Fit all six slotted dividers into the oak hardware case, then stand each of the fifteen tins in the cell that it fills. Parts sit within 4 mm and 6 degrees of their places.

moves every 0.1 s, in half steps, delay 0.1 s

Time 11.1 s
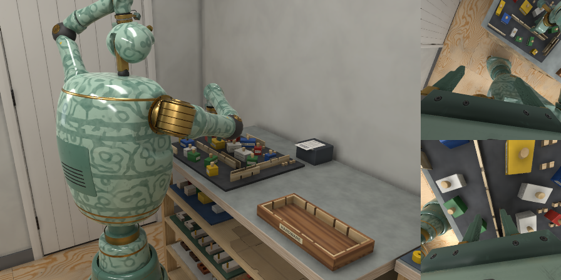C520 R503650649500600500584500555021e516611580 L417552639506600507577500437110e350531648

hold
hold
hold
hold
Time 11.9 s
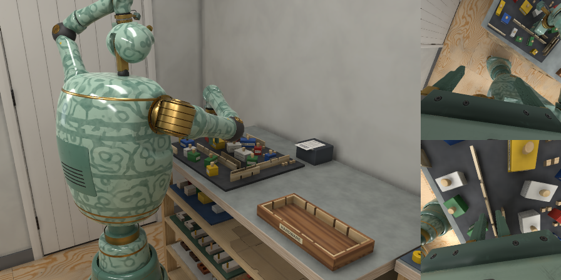C520 R501650645500600500584500554021e519612577 L417552639506600507577500437110e350531648

hold
hold
hold
hold
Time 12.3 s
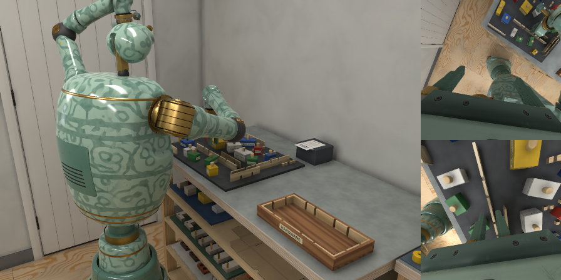C520 R501650645500600500584500554021e519612577 L417552639506600507577500437110e350531648

hold
R499498499
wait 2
R500498500
hold
R500506500
R499520501
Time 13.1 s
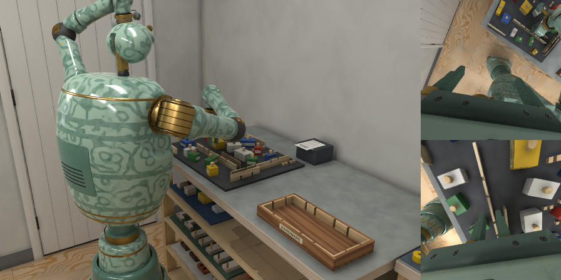C520 R501650645500600500584500554021e519612577 L417552639506600507577500437110e350531648

R497528503500502500500
R497532500
R499536499e487530491
R500544497
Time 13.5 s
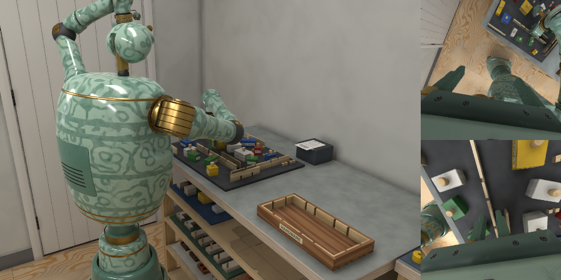C520 R501658646500600500585500553021e517617577 L417552639506600507577500437110e350531648

R500538497
R500522500
hold
R499502499
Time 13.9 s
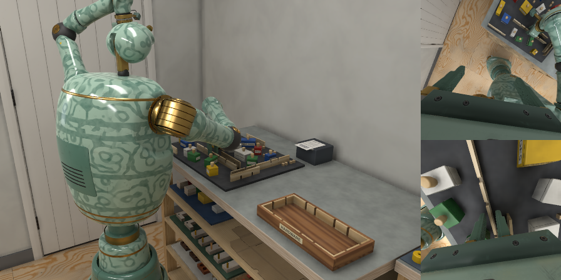C520 R501664645500600500585500553021e515620576 L417552639506600507577500437110e350531648

hold
R500498500501500499478
R500498500
hold
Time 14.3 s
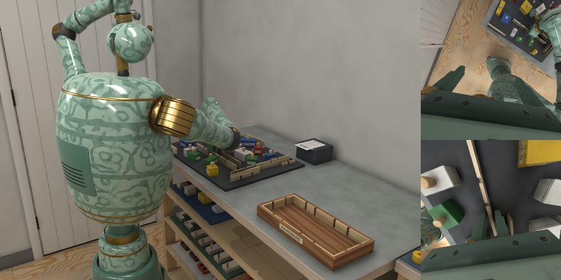C520 R501664645501600500585499553005e515620576 L417552639506600507577500437110e350531648

hold
R500492500
R500480500
R501460499
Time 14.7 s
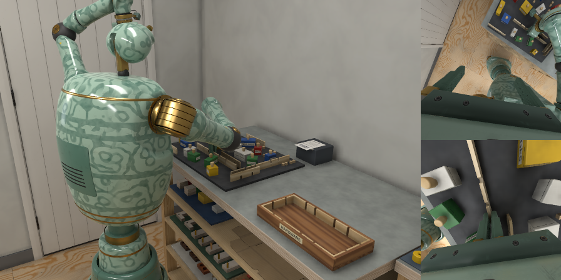C520 R501662646501600501585499553005e516619576 L417552639506600507577500437110e350531648

R501438499
R500432500
R500446500499500501500
R500464500
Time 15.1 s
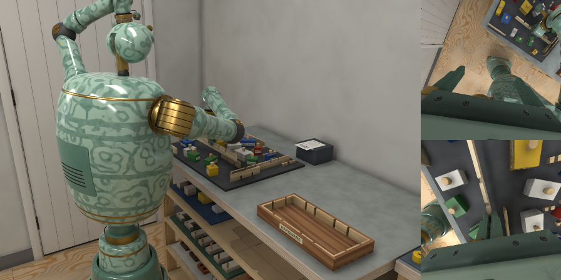C520 R501648645500600500585500553005e519611578 L417552639506600507577500437110e350531648

hold
R499496499
hold
hold
R519490488500512500500
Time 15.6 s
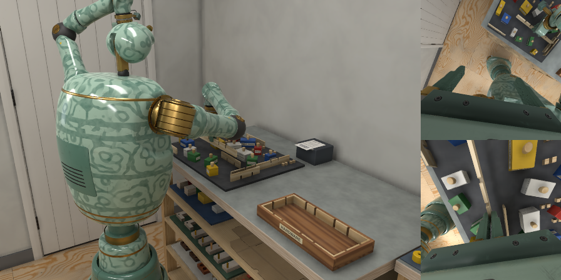C520 R501647645500600500585500553005e519610578 L417552639506600507577500437110e350531648

R540484474500524500500
R561486458500538500500
R573494445500548500500e557496444
R578498439500552500500e557498436
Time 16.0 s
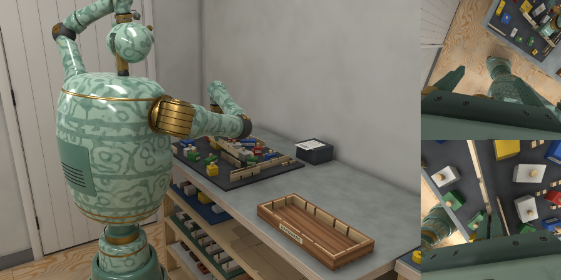C520 R511644639501600501594499533005e530608569 L417552639506600507577500437110e350532648

R577500435499552501500e553494432
R575500431499554501500
R572500428500554500500
R572500425500554500500
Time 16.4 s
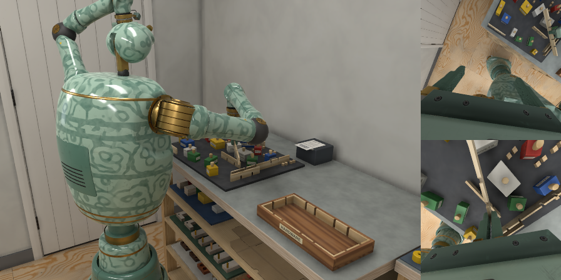C520 R528645624500600501600500493005e541606553 L417552639506600507578500437110e350531648

R568498424499554501500
R565498421497554500500e530490421
R562500419499554499500
R558500417500552500500
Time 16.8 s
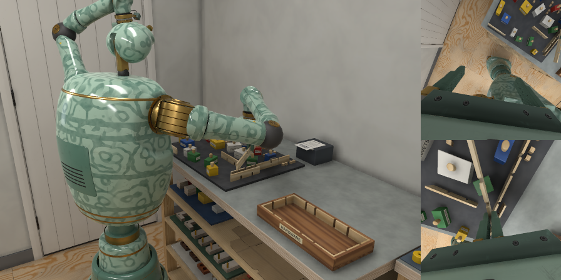C520 R542645607500600500588500453005e548604534 L417553639506600507577500437110e350532648

R555498415500552500500
R552500412499554501500
R548500411499554501500
R546498409500552500500
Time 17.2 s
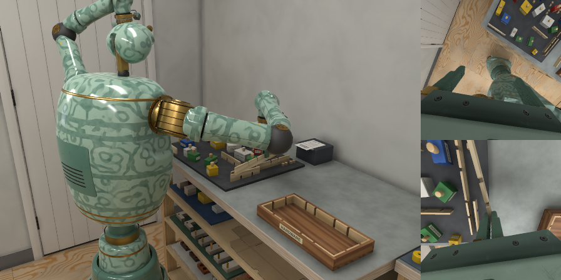C520 R554645588500600500562500422005e550599514 L417552639506600507577500437110e350532648

R542498408500552500500
R539500405499554501500
R533500405497552500500
R530498403499552499500
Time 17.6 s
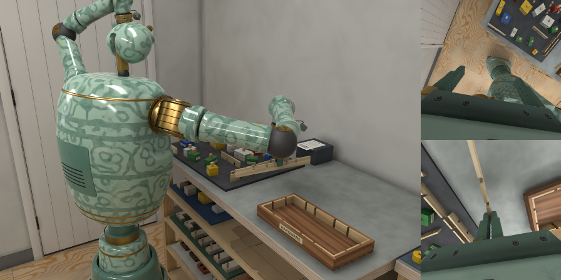C520 R563645568500600500526500403005e548594496 L417552639506600507577500437110e350532648

R528498400500554500500
R523498402500554500500
R520500402500552500500
R516500400500552500500
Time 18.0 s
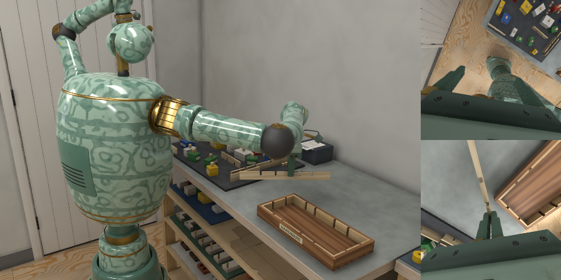C520 R570645543500600500479500402005e540585478 L417552639506600507577500437110e350532648

R512498399499552501500
R508498398499552501500
R505498398500552500500
R501500397499554499500
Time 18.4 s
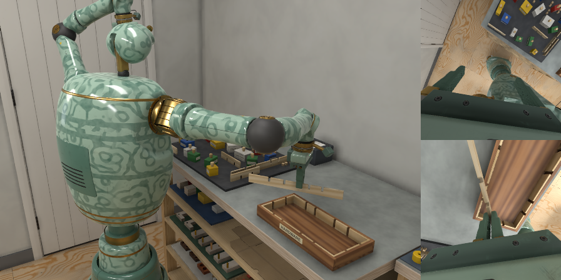C520 R571645524500600500446500416005e529575465 L417552639506600507577500437110e350532648

R496500401499552499500
R493504411500546500500
R490512425500538500500
R494520451499526501500
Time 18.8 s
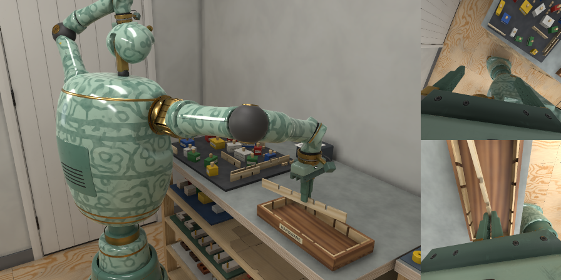C520 R570646502500600500417500444005e519566458 L417552639506600507577500437110e350532648

R498524476499512501500
R498516490499504499500
hold
hold
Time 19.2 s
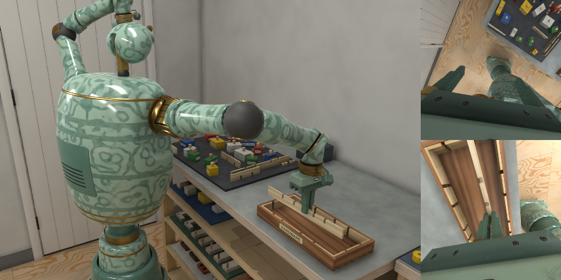C520 R570650498500600499414500449005e518566458 L417552639506600507577500437110e350532648

hold
R501500501
R500504503501500501500
R499508504503500503500
